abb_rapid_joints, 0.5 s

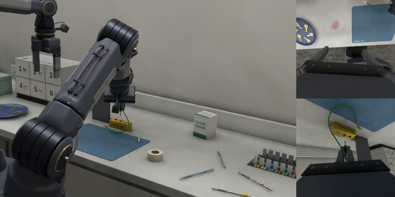R joints -21 54 10 80 -37 15 9, 618 127 86, 51 49 -71, -69 73 0, 7. L joints -4 5 1 96 -20 82 8, 394 272 228, 0 0 -100, 0 -100 0, 110. Torso joints 478. Camera -466 -1014 574, 71 65 -28, 69 -73 3
T_ROB_R: MoveAbsJ [-21.4,53.7,9.7,80.3,-37.2,15.0,8.9], vmax, fine, tool0;
T_ROB_R: g_MoveTo 7.1;
T_ROB_L: MoveAbsJ [-3.7,4.5,1.3,95.8,-20.2,82.0,8.3], vmax, fine, tool0;
T_ROB_L: g_MoveTo 110.0;
Set_torso [478.1];

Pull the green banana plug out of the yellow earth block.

T_ROB_R: MoveAbsJ [-21.3,53.7,9.8,80.3,-37.2,15.1,8.7], vmax, fine, tool0;
T_ROB_R: g_MoveTo 0.4;
